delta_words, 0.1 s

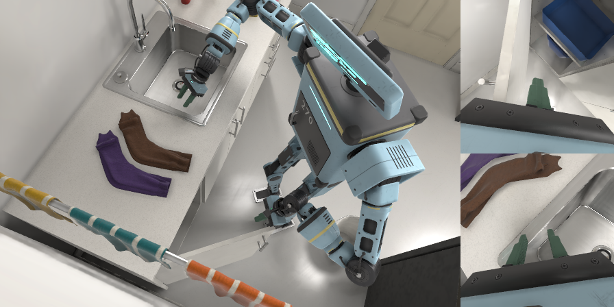R -113 1201 816, -50 80 -33, -54 1 84, 41. L 211 1323 339, -53 84 -11, -21 0 98, 0. Base. Camera 2173, 7 90 43, 100 -7 0

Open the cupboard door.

R right 0 L right 6 near 19 tipaway 0 open 1 B500500500
